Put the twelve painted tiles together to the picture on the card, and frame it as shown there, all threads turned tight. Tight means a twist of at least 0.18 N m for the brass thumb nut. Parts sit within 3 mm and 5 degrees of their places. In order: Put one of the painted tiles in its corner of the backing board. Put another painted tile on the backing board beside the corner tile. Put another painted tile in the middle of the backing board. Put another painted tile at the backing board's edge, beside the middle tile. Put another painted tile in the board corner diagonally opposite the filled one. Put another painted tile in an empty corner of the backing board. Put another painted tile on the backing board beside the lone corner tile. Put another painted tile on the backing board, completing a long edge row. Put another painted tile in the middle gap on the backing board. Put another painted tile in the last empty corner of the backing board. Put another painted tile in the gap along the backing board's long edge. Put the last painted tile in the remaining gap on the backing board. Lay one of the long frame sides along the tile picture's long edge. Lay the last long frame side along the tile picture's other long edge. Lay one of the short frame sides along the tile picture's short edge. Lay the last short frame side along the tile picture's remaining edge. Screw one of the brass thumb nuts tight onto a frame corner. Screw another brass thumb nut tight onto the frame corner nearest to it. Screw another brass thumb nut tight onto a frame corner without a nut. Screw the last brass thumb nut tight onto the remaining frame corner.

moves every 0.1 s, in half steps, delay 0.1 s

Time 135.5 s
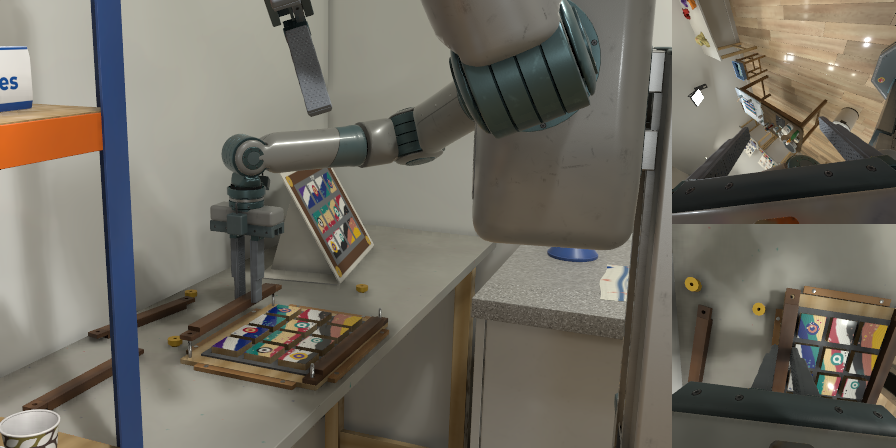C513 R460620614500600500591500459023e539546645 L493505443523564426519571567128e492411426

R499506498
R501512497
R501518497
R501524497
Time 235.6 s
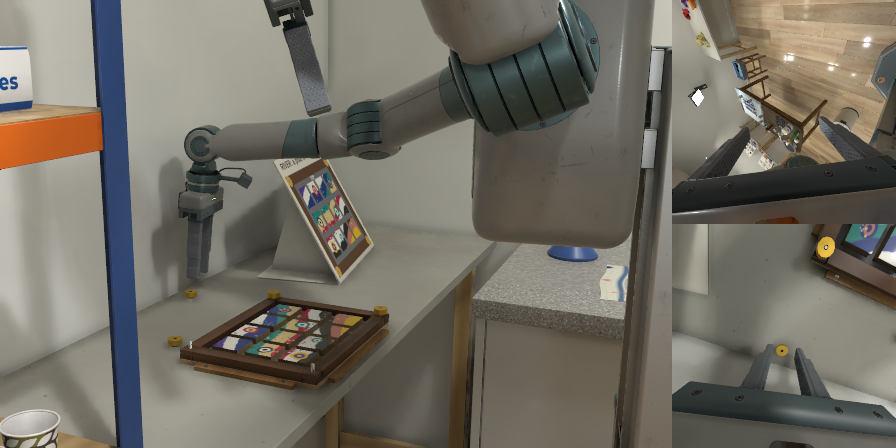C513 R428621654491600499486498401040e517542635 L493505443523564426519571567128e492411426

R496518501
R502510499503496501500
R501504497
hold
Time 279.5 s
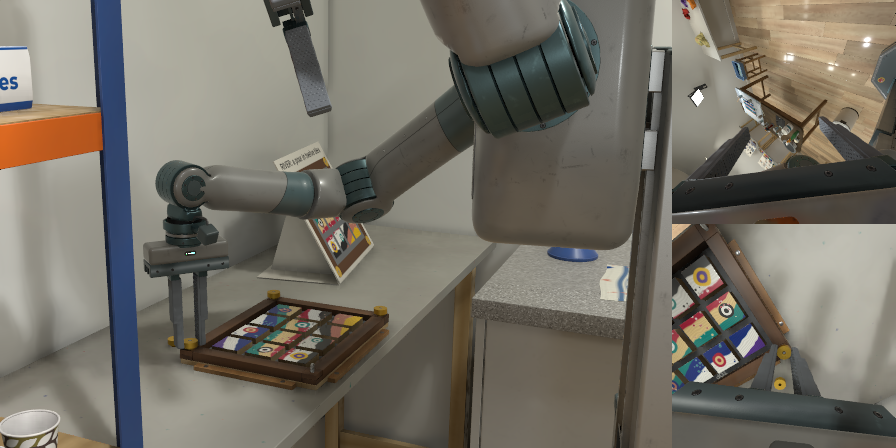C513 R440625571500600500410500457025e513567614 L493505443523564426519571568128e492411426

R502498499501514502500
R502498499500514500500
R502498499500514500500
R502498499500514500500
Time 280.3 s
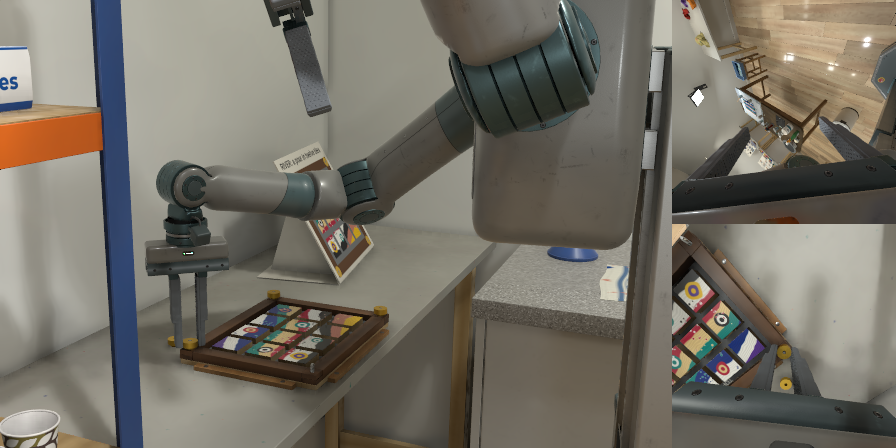C513 R440625571500600500404500472025e513568614 L493505443523564426519571567128e492411426

R501498497500528500500
R501498497500520500500
hold
hold
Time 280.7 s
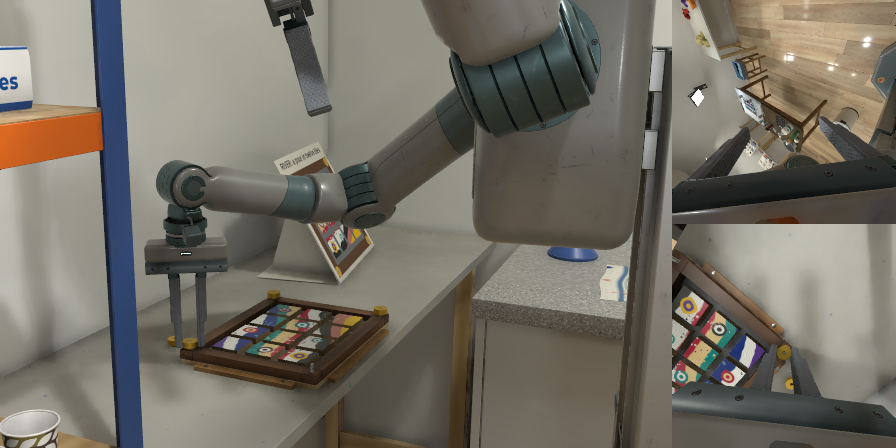C513 R440625571500600500401500485025e513570612 L493505443523564426519571567128e492411426

hold
hold
R502498499501508502500
R502498499501518502500
R502498499500526500500
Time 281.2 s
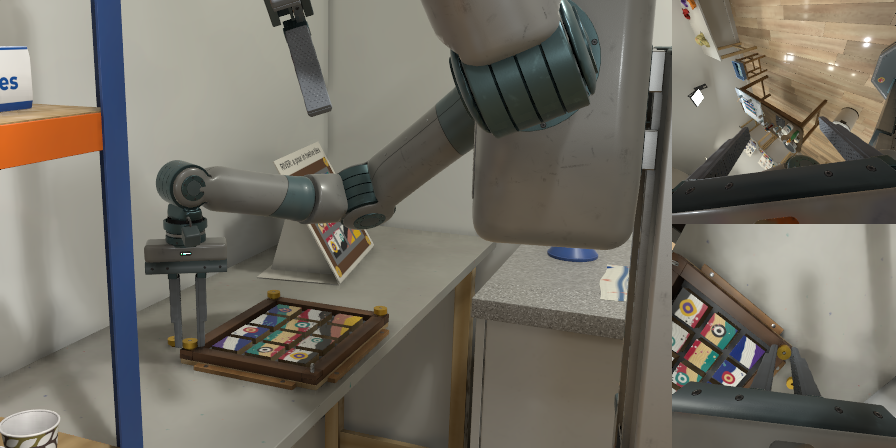C513 R440625571500600500401500487025e513570612 L493505443523564426519571567128e492411426

R502498499500532500500
R502498499500534500500
R501498497500536500500
R501498497503536501500
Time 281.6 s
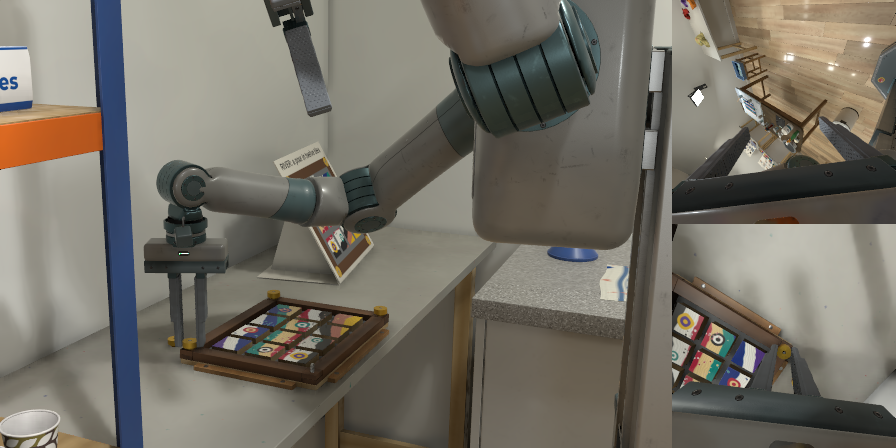C513 R440625571500600500400500503024e514571611 L493505443523564426519571567128e492411426

R501498497503536501500
R499498498500538500500
R502498499500494500500
hold
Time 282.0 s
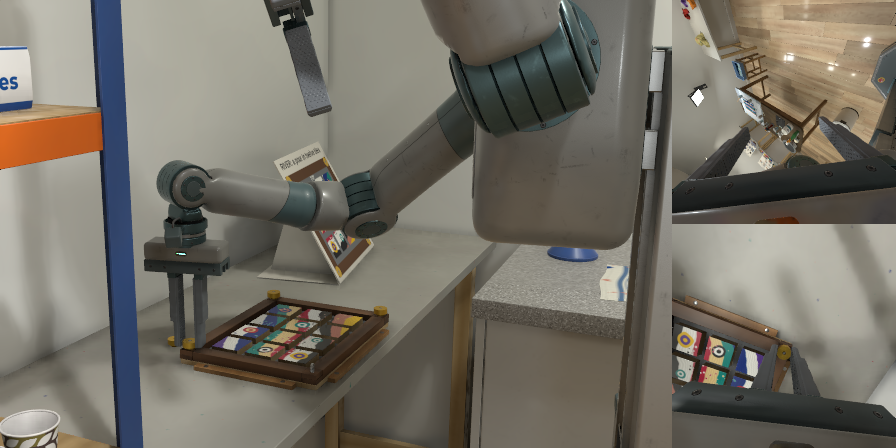C513 R441625571500600501402500519024e514573609 L493505443523564426519571567128e492411426

hold
hold
hold
R502498499500498500511
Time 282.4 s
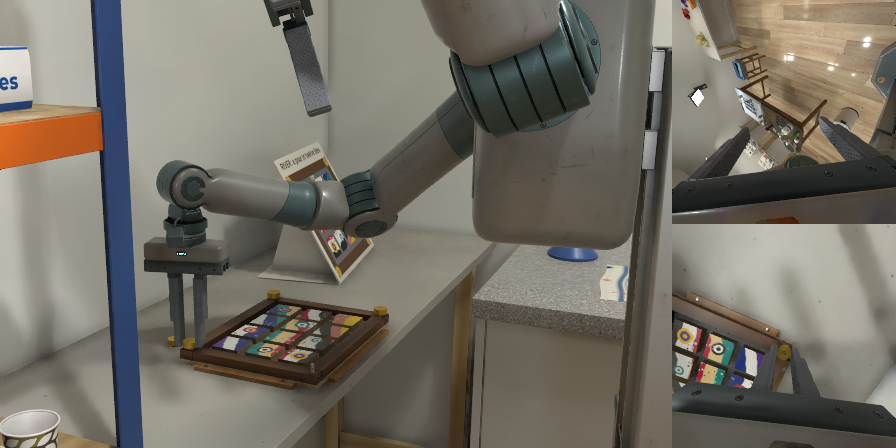C513 R440625571500600501401500515023e514573609 L493505443523564426519571567128e492411426

hold
hold
hold
R502490499e494490506
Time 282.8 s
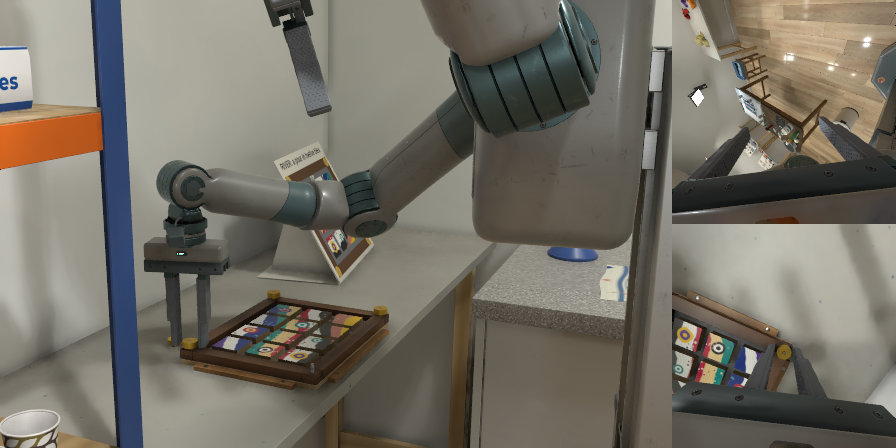C513 R440625571500600501401500514034e514573609 L493505443523564426519571567128e492411426

R502468499e486468522
R500450500500488500500e475438540
R496456508500448500500e473426547
R494474515499408498500e479430545
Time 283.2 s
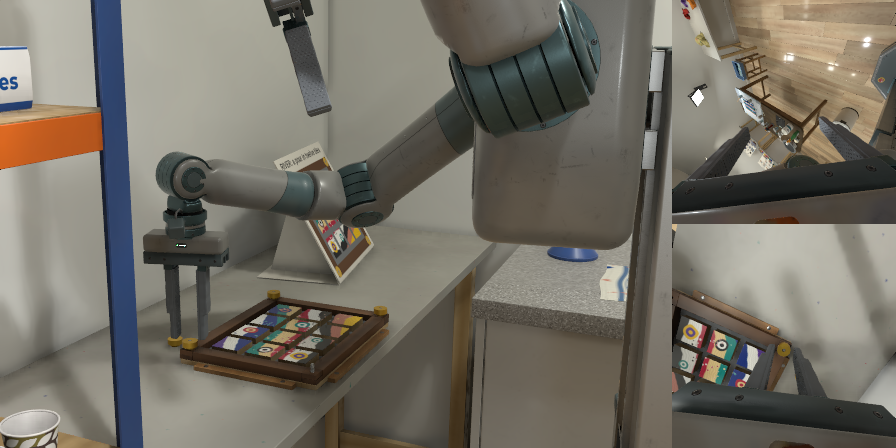C513 R440620571500600501401500510034e513569612 L493505443523564426519571568128e492411426

R492490522497376499500
R489496525497360499506
R487496525497352499500
R487496525500348500500
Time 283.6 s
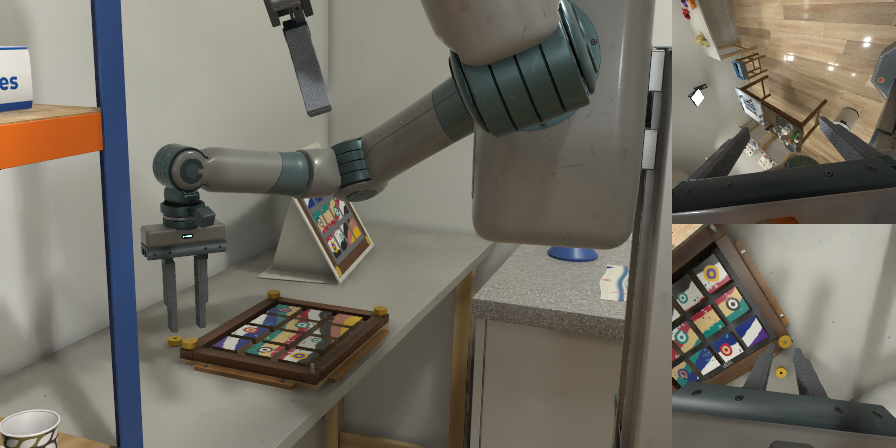C513 R439619574500600500415500447041e510559619 L493505443523564426519571567128e492411426

R489498525500346500500
R489498523500346500500e487454519
R487498525500348500500
R487496525500348500500
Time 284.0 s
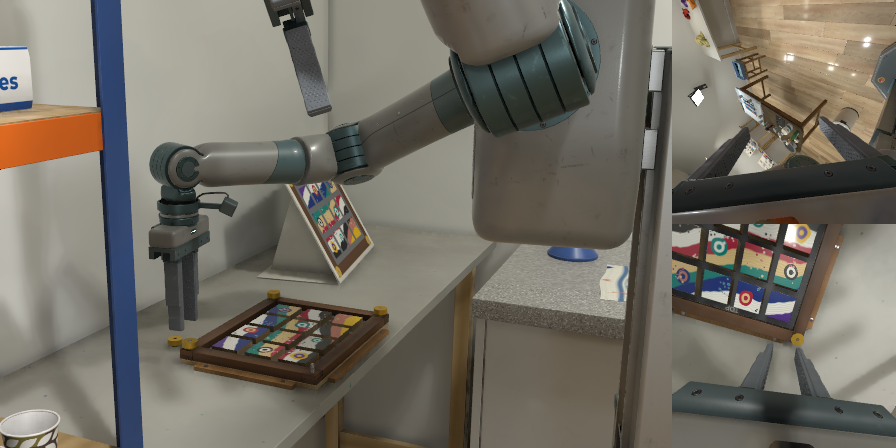C513 R436619578500600500483500402040e509552623 L493505443523564426519571567128e492411426

R487496525500350500500
R487496525500352500500
R489498523500354500500
R489498523500354500500
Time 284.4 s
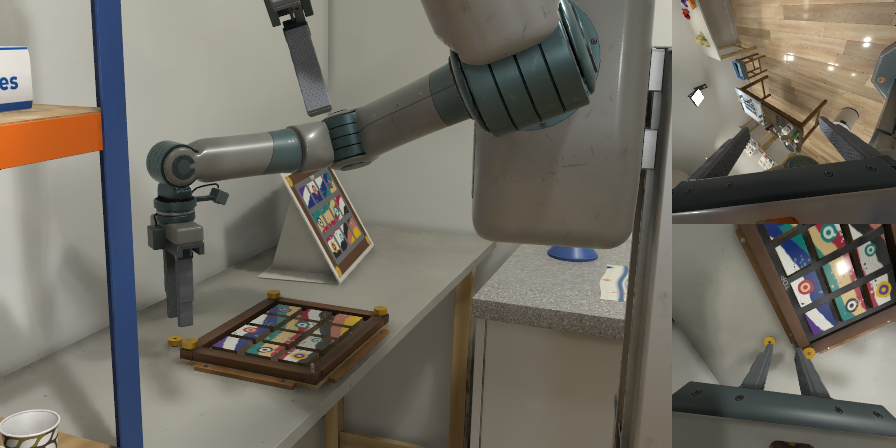C513 R434619582500600500560500420040e507546625 L493505443523564426519571567128e492411426

R489498523500354500500
R489498523500354500500e489468506
R489502523500358500500
R488506521500368500500
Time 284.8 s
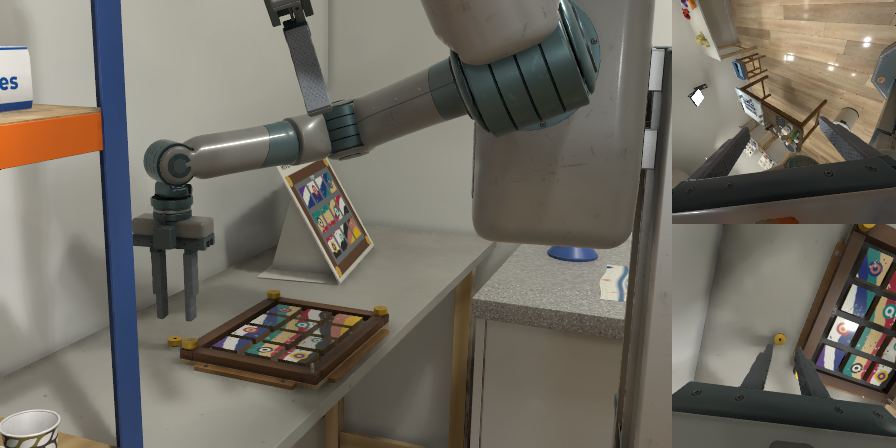C513 R432619586500600500599500487040e506541627 L493505443523564426519571567128e492411426

R491518516500394500500
R495528510500426500500
R497530505500458500500
R501524502
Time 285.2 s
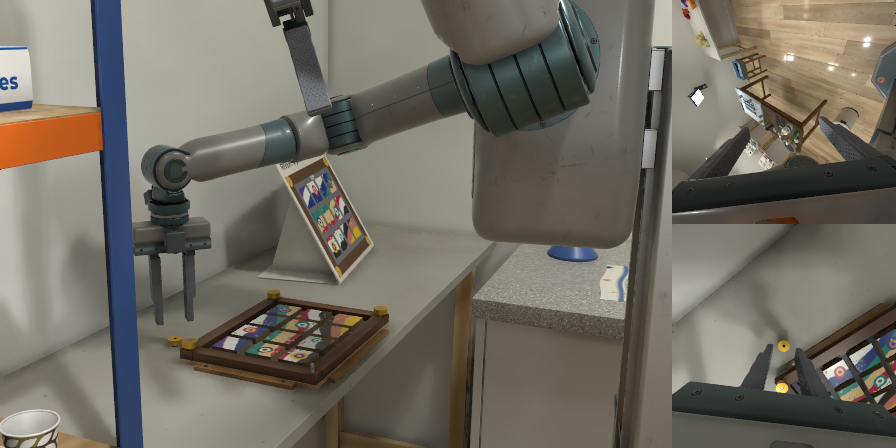C513 R430622589500600500591499542040e505539627 L493505443523564426519571567128e492411426

R502514499501492502500
R502508499
hold
R502500499500500500500
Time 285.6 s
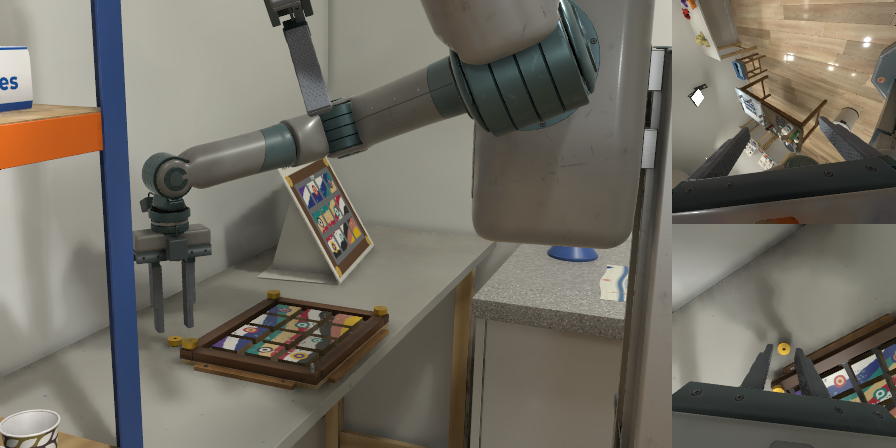C513 R430625589500600500588500547040e505540626 L493505443523564426519571567128e492411426

hold
hold
R503514497
R503528497
R504536499
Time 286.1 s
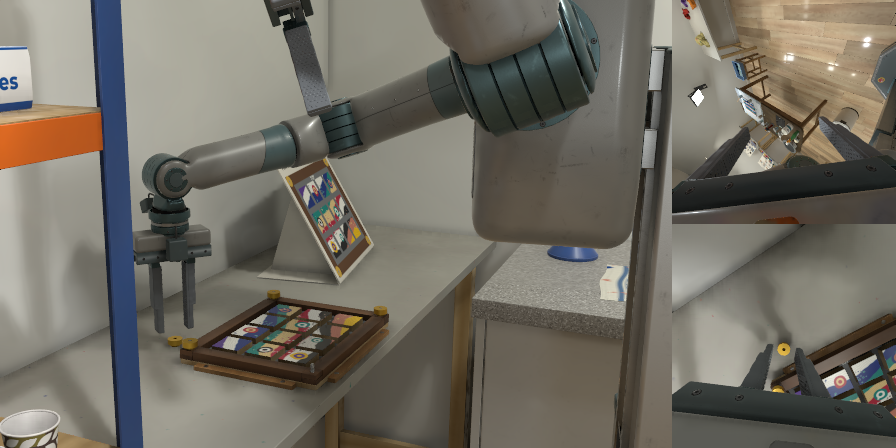C513 R430625589500600500588500547040e505541626 L493505443523564426519571567128e492411426

R502532499
R502520499
R501510497500502500460
hold
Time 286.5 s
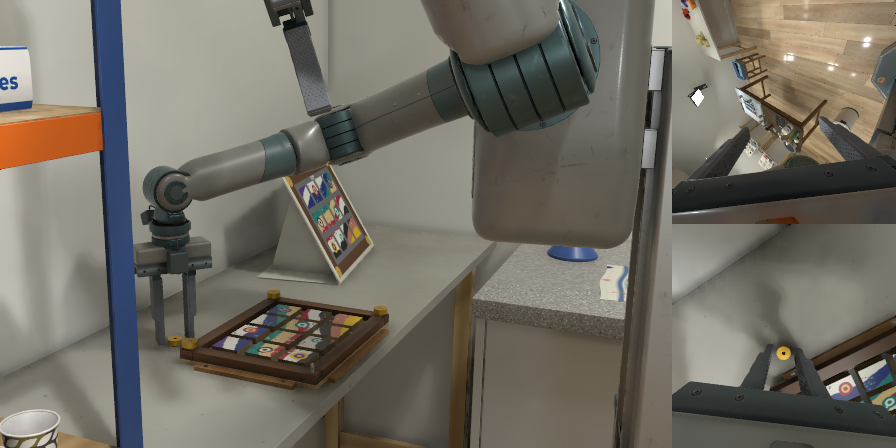C513 R430630589500600500588500547040e505543625 L493505443523564426519571567128e492411426

hold
R504500499500500500500
R504496499
R504478499
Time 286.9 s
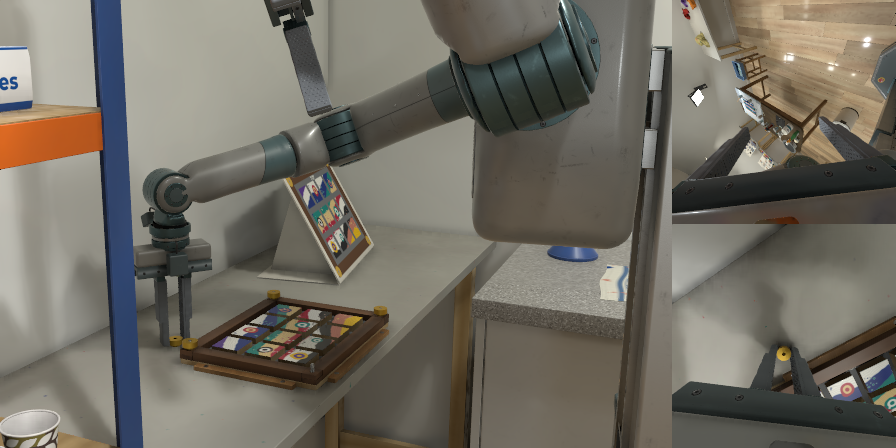C513 R430631589500600500589500546025e505544624 L493505443523564426519571567128e492411426

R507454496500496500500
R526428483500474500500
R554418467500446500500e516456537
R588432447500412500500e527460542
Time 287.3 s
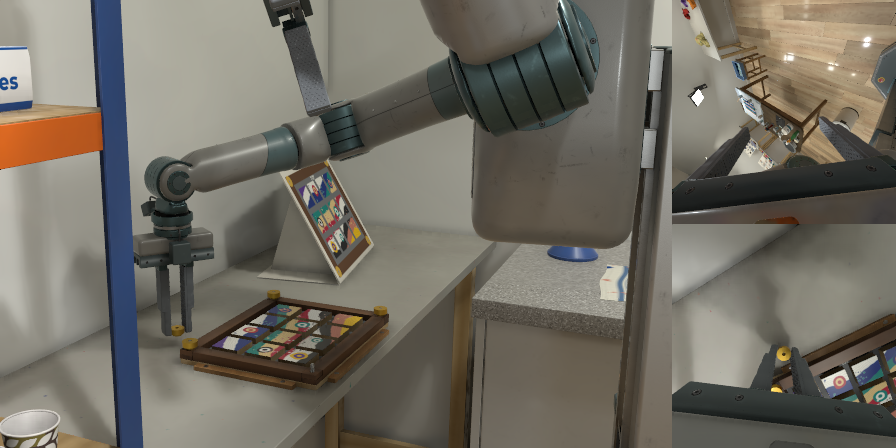C513 R432624588500600500585500552025e506541626 L493505443523564426519571567128e492411426

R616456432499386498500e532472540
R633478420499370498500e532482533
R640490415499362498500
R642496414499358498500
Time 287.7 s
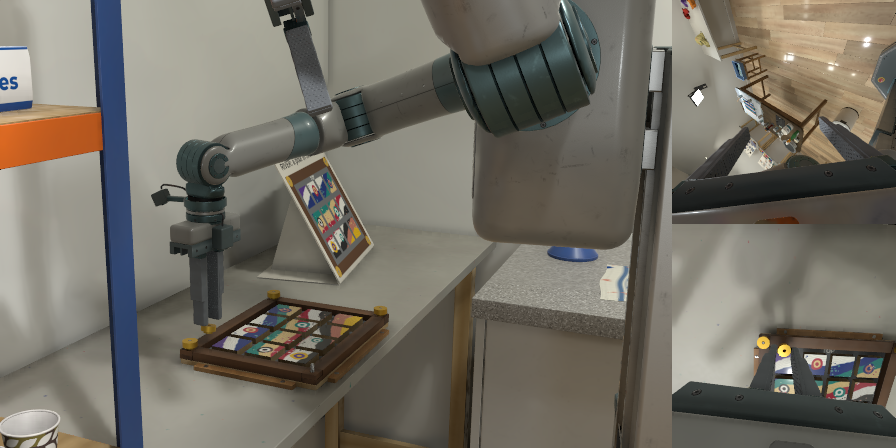C513 R449617577499600501540500591026e511536633 L493505443523564426519571567128e492411426

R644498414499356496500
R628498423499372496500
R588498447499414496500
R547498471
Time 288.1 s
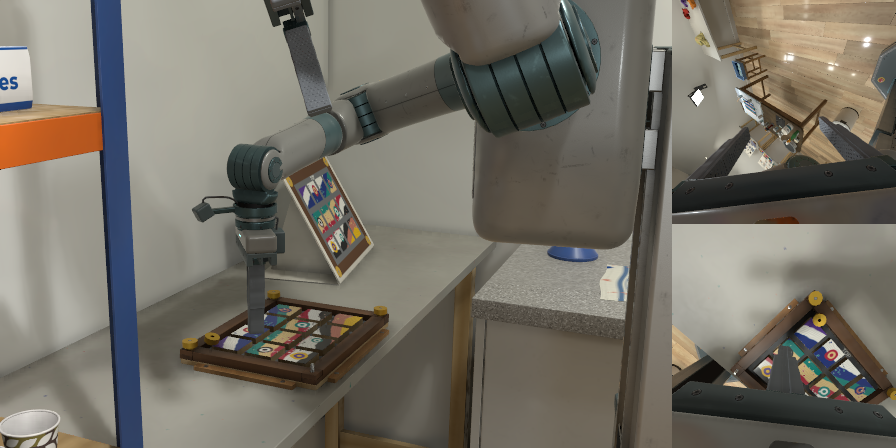C513 R470617565499600500468499595000e514535636 L493505443523564426519571567128e492411426

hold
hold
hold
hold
